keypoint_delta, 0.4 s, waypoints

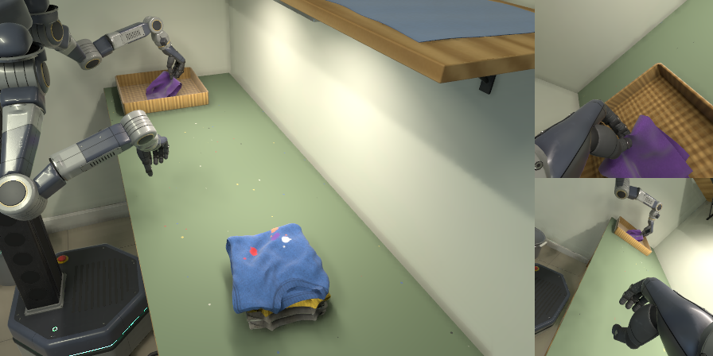R -332 674 1055, -1 99 11, -10 -11 99, 36, tips 14 21 124, 21 73 126, 4 73 125, -12 73 121, -28 75 109. L -406 696 1834, -22 97 -9, -89 -24 -38, 0, tips 13 -37 125, 17 -52 126, 5 -51 126, -13 -47 122, -28 -49 109. Base. Camera 1563, 1 56 83, 100 -1 0

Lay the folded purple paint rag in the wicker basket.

R500500500500500500500500500t500500500i500500500m500500500r500500500l501500500 L518517507497499500496500500t504476491i502515494m500507496r500499500l500500500 B500500500
